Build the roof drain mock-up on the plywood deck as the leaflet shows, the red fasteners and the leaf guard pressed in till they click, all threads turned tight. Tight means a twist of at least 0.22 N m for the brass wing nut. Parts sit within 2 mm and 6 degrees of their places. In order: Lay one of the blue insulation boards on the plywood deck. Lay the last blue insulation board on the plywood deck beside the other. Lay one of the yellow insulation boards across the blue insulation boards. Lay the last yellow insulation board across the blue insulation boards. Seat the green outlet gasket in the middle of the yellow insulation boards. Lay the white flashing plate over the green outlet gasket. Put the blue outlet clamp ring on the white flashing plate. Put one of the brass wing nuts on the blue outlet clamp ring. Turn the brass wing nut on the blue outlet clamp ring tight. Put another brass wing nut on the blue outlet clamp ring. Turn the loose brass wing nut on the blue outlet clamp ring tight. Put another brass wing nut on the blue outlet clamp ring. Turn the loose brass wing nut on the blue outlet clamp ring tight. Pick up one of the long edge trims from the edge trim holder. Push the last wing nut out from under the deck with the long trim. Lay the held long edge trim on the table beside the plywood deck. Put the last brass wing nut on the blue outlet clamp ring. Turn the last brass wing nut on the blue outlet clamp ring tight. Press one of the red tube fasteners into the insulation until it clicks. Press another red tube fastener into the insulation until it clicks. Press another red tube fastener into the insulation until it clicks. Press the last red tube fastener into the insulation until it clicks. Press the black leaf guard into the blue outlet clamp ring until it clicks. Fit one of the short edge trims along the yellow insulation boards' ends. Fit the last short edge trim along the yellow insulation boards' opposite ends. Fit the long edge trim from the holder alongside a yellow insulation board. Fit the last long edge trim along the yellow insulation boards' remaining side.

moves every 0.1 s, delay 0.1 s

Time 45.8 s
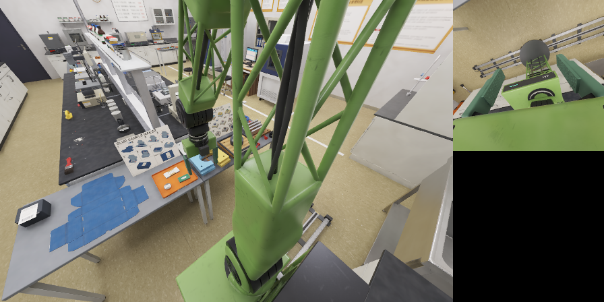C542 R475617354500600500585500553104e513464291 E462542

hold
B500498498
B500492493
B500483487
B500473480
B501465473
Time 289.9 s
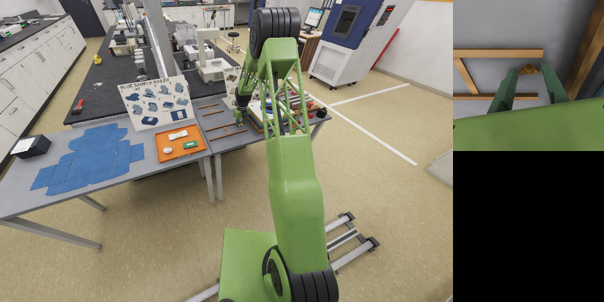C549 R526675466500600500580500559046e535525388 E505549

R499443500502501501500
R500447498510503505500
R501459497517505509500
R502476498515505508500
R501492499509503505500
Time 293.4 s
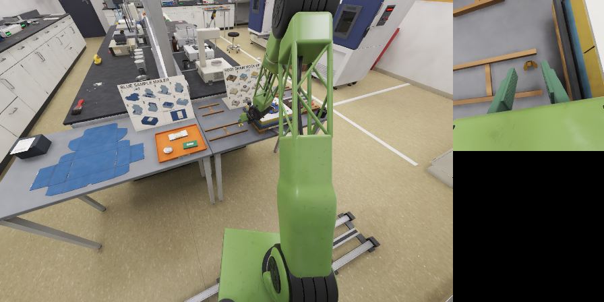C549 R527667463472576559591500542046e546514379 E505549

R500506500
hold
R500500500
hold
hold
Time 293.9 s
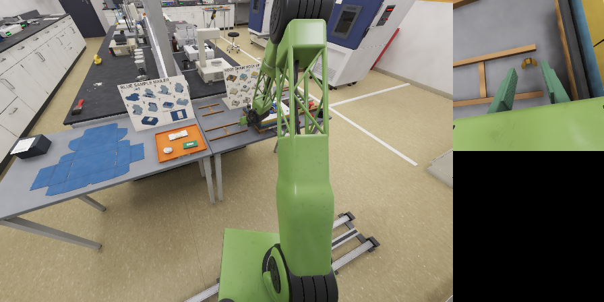C549 R527670464472575560591500542046e546516381 E505549

hold
R497506506500501500500
R494512512500502500500
R493514513
R496510509
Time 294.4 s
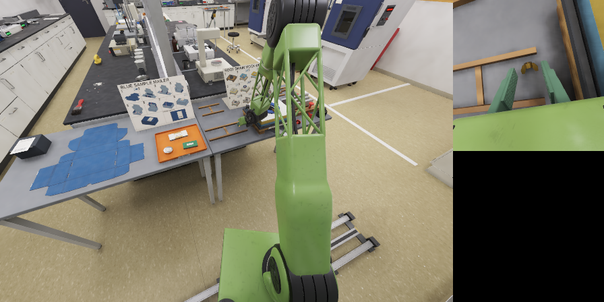C549 R525674467473576560591500541046e544519384 E505549

R498506506
R499504502
R499502500
R500503500
R500503500
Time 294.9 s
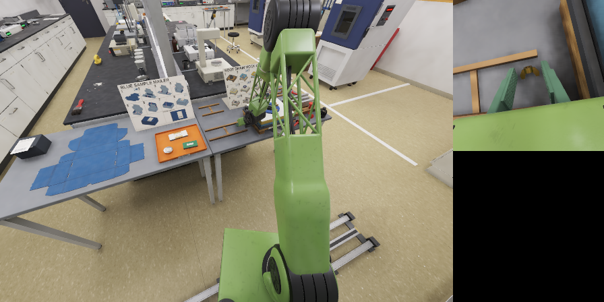C549 R524676469473575560591500541045e543522386 E505549

R500503500
R500503500500501500497
R500503500500501500490
R500503500500500500484
hold
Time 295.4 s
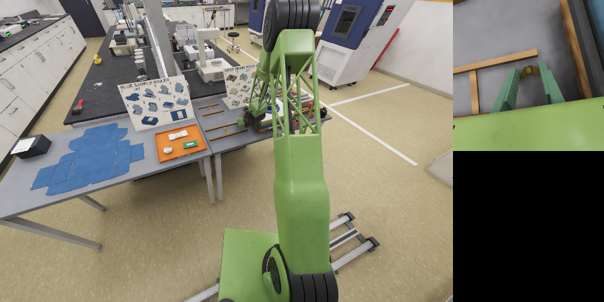C548 R524676469474575561592500540035e543522387 E505549

R500502500
hold
R500502500500500500493
R500502500499500500504
hold
hold
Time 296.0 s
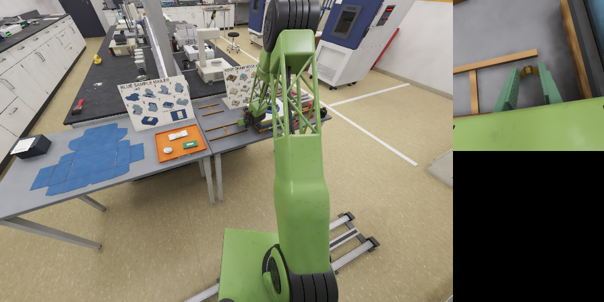C548 R524676469473575560592500540034e543522387 E505549

R500502500500500500500
hold
hold
R500491500
R500478500
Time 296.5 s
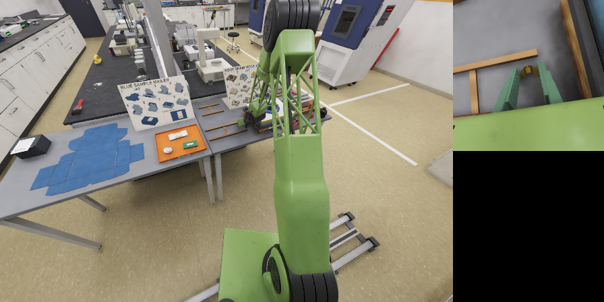C548 R524676469473575560592500540034e543521386 E505549

R500465500
R500459500
R500449500
R500440500
R500441500
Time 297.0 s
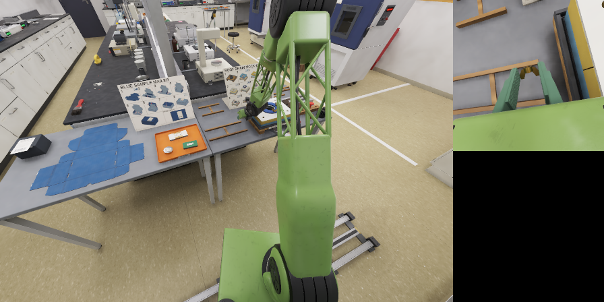C549 R524654469473575560592500540034e544505369 E505549

R500446500
R500451500
R500455500
R500459501
R500461501
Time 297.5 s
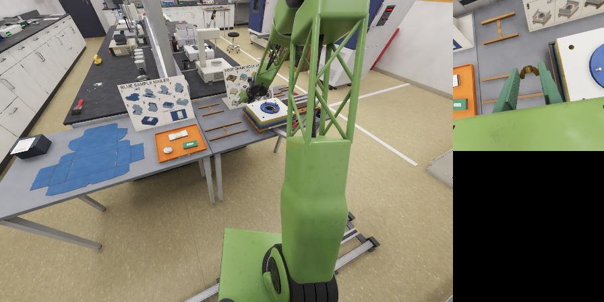C549 R524626469473575560592500540034e545492352 E505549

R501464500500500499500
R502468500500500498500
R501469501500499497500
R501471501500499497500
R503479501499499495500
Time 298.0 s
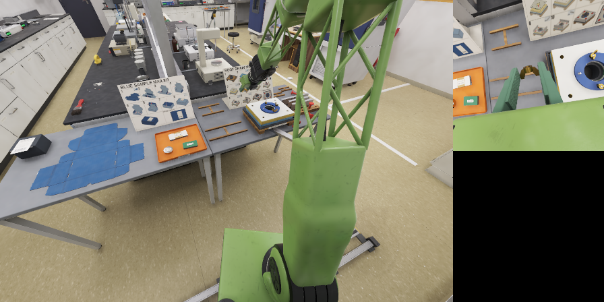C548 R525608469475576560591497541034e545485342 E505549

R505488501499498493500
R505494501499498492500
R505493502499498492500
R506492502499498491500
R507494501499498491500
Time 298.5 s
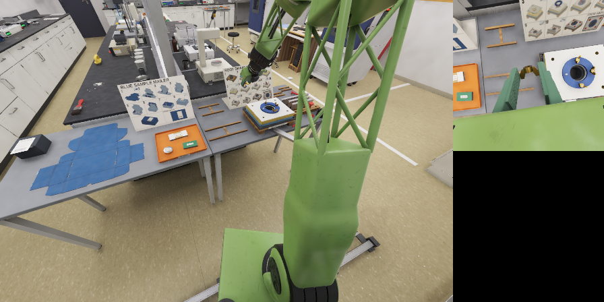C548 R527601470484580558589486544034e544483339 E505549

R506493501499498491500
R506493502499498491500
R507496502498497489500
R510499502497496487500
R511500503496496485500
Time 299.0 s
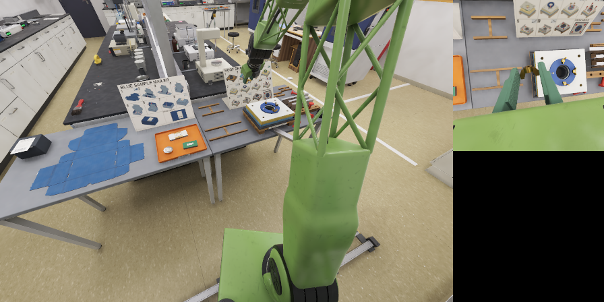C548 R531598471496583555582471549034e542483339 E505549

R511500503496496484500
R511500503496496484500
R513500502495495482500
R519501504492493474500
R524499506489491466500
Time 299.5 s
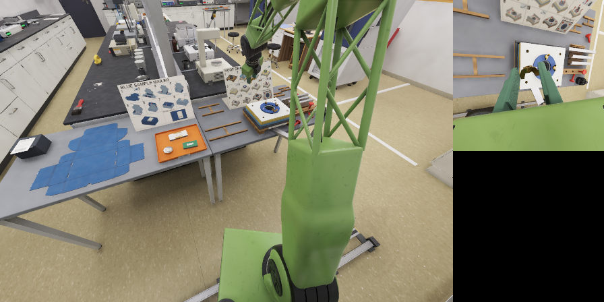C549 R538599472518586548565453560034e538486344 E505549

R527498507485490462500
R529497506481489460500
R529496506479490460500
R529494507477492461500
R527493506475493461500
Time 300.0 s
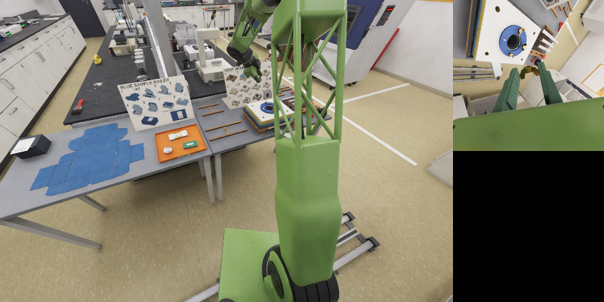C549 R553597475566568530513450585034e530498359 E505549

R526495506473495462500
R524505506474497465500
R521519506476499469500
R514539503483500479500
R507556501491501489500
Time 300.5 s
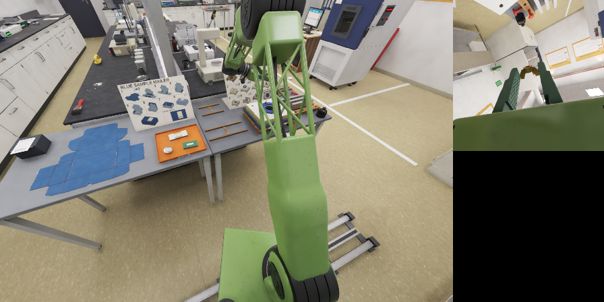C549 R566600479595527514488494599034e524517380 E505549

R503564499496500496500
R500567500498500499500
R500560499
R500552500
R500537499
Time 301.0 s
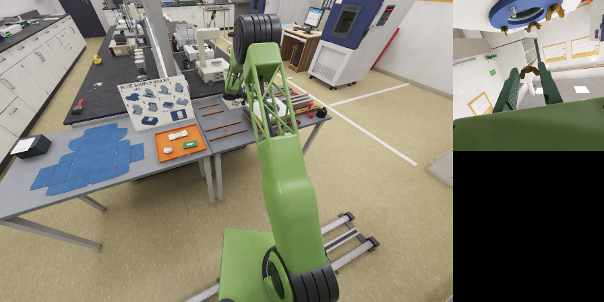C549 R567633479597522512488500599034e521536395 E505549

R500525499
R500513499
R500505500
hold
hold
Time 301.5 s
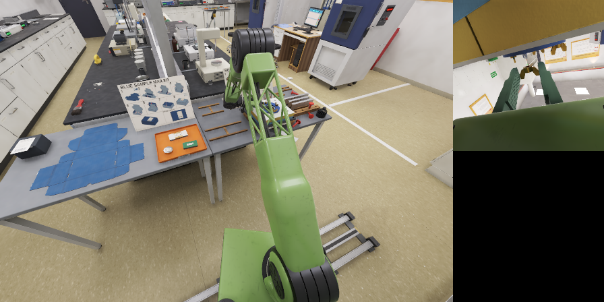C549 R567642479597522512488500599034e521541398 E505549

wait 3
R501505500501500501500
R502510500501500502500
R502510500
R501506500
R500505500
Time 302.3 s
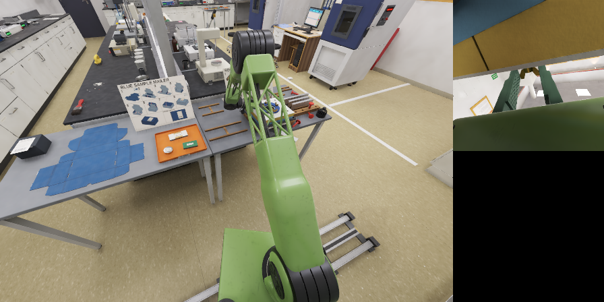C549 R568646479596524512488499599034e521542399 E505549

R500504500
hold
R501501500
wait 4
R501500500500501500510
hold
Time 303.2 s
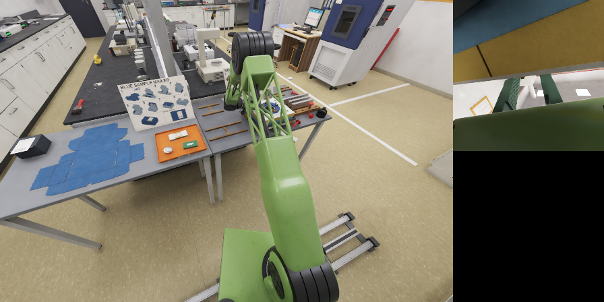C548 R567647479597524511488499599035e521543399 E505549

hold
hold
R498499500
R492494499499499502500
R487491498497499505460
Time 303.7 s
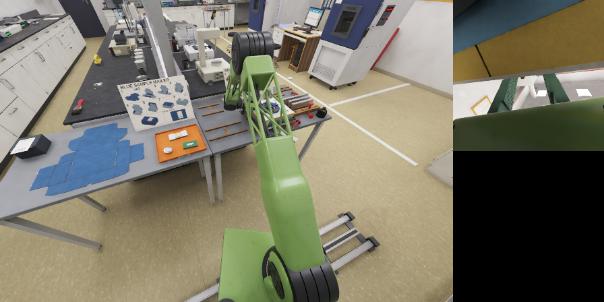C549 R566646478596525512488500599045e520542398 E505549

R490495498490497515460
R495504500482494526460
R498504500480491530467
R497505500482490530500
R496504500484489528500
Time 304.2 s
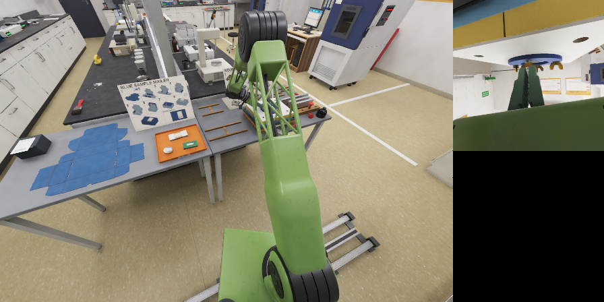C549 R563647478576564509472519594000e528527389 E505549

R496502500487488526500
R495502500488488525500
R495502499489488525500
R495501500491488525500
R495500500492488524500
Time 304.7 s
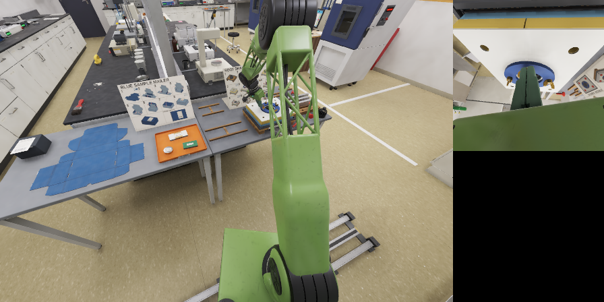C548 R560647478538593505443519580000e542518383 E505549

R495499500493487524500
R494499499494487524500
R496500499496489521500
R500507501498493513500
R504510504499497506500
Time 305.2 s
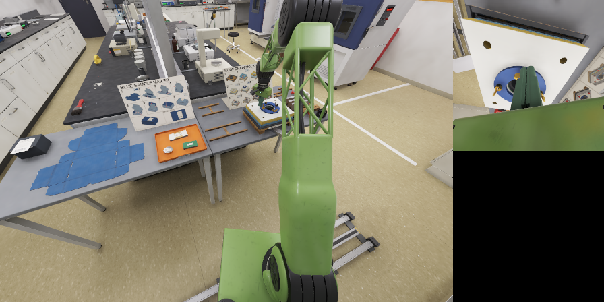C548 R558648478502600500424501565000e554518383 E505549

R507507514
R513503518
R520501512
R525500500
R522501486
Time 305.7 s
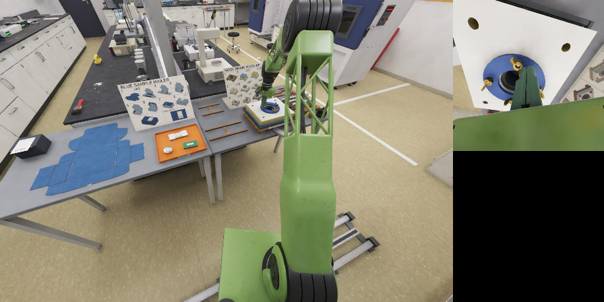C549 R566650483500600500424500565000e559523387 E505549

R512501477
R497499474
R485499480
R476500490
R475500505
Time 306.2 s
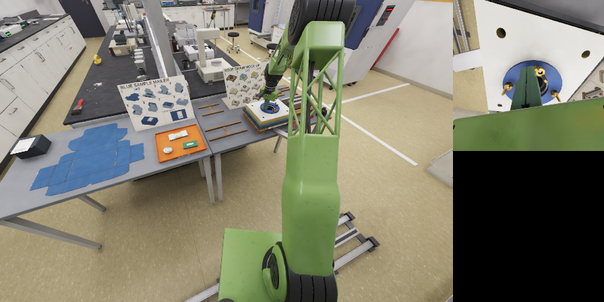C548 R564650473500600500424500565000e558516381 E505549

R481501517
R492501524
R506501524
R518500518
R525500505
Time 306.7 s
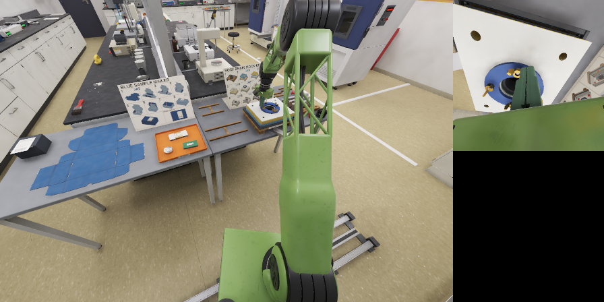C549 R563650483500600500424500565000e557523387 E505549

R524501492
R516500480
R504500475
R489499476
R479500485
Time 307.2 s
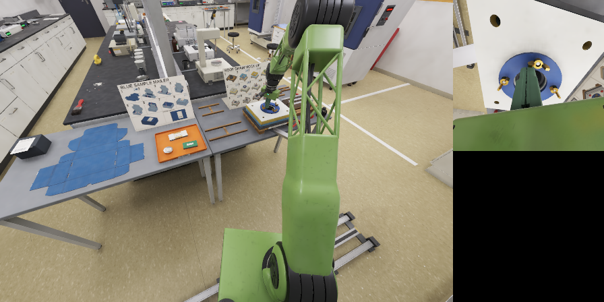C548 R567650474500600500424500565000e560517382 E505549

R474500499
R478501512
R488501522
R501501526
R514501521
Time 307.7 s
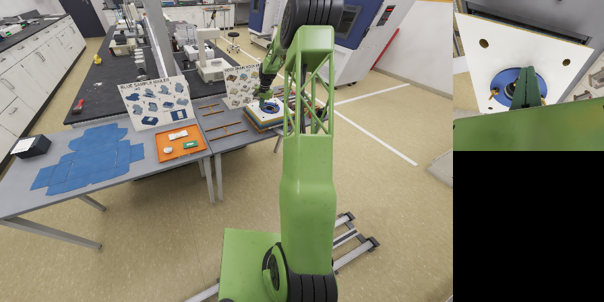C548 R560650481500600500424501565000e556521386 E505549

R523500511
R526500496
R520500484
R508500476
R494500475
